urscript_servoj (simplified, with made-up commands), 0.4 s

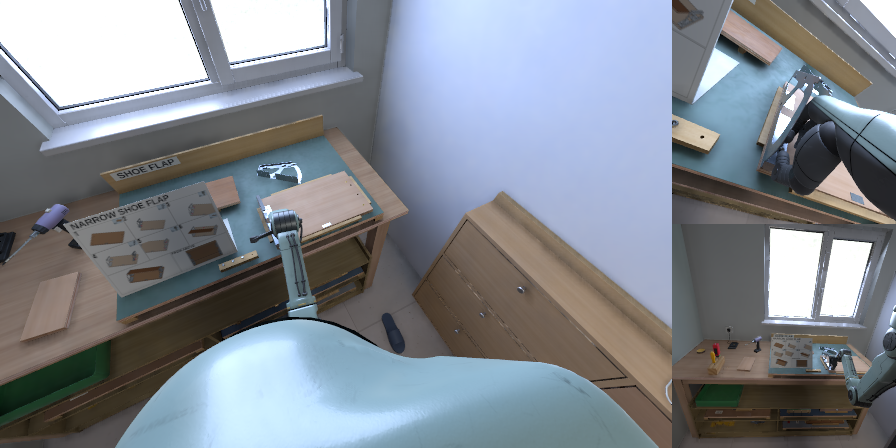R joints 11 13 95 4 -72 -2, 665 -76 66, 1 5 -100, 99 -14 1, 7, tips 22 38 129, 24 75 131, 8 52 89, -13 49 79. Torso joints 752. Base. Head -26 54. Camera 96 -32 863, 53 -26 -80, -44 -90 0
servoj([0.1928, 0.2337, 1.6659, 0.0752, -1.2500, -0.0329])
rq_move(240)
set_thumb([0.022, 0.038, 0.129])
set_index([0.024, 0.075, 0.131])
set_middle([0.008, 0.052, 0.089])
set_ring([-0.013, 0.049, 0.079])
set_torso([0.752])
set_base([0.000, 0.000, 0.0000])
set_head([-0.4558, 0.9352])

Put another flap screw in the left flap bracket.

servoj([0.1926, 0.2349, 1.6775, 0.0747, -1.2627, -0.0316])
